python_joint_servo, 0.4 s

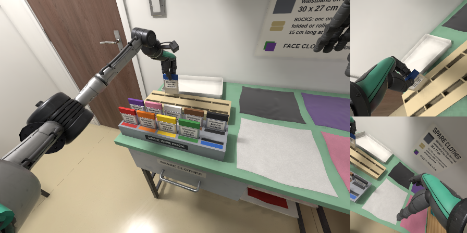R joints 105 41 -52 108 -111 110 -126, 511 -145 1129, 0 0 -100, 100 0 0, 96, tips 15 -12 123, 21 106 124, 4 106 125, -13 107 122, -28 104 102. L joints 83 35 -46 64 54 -70 7, 735 272 947, 8 0 -100, -98 18 -8, 3, tips 16 -37 124, 20 -57 125, 4 -53 125, -13 -49 121, -28 -51 109. Torso joints 179. Base. Head 20 30. Camera 176 31 1231, 69 30 -66, 33 -94 -7
right.servo_j([1.829, 0.721, -0.904, 1.877, -1.935, 1.915, -2.199])
right.gripper.move(0.096)
right.move_thumb(0.015, -0.012, 0.123)
right.move_index(0.021, 0.106, 0.124)
right.move_middle(0.004, 0.106, 0.125)
right.move_ring(-0.013, 0.107, 0.122)
right.move_little(-0.028, 0.104, 0.102)
left.servo_j([1.455, 0.618, -0.808, 1.124, 0.949, -1.215, 0.121])
left.gripper.move(0.003)
left.move_thumb(0.016, -0.037, 0.124)
left.move_index(0.020, -0.057, 0.125)
left.move_middle(0.004, -0.053, 0.125)
left.move_ring(-0.013, -0.049, 0.121)
left.move_little(-0.028, -0.051, 0.109)
torso.move(0.179)
base.move(0.000, 0.000, 0.000)
head.move(0.349, 0.523)

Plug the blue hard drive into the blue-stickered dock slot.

right.servo_j([1.829, 0.721, -0.904, 1.878, -1.935, 1.915, -2.198])
left.servo_j([1.593, 0.591, -0.780, 1.135, 0.951, -1.381, 0.144])
left.gripper.move(0.000)
left.move_thumb(0.018, -0.066, 0.110)
left.move_index(0.020, -0.041, 0.118)
left.move_middle(0.005, -0.043, 0.120)
left.move_ring(-0.012, -0.045, 0.120)
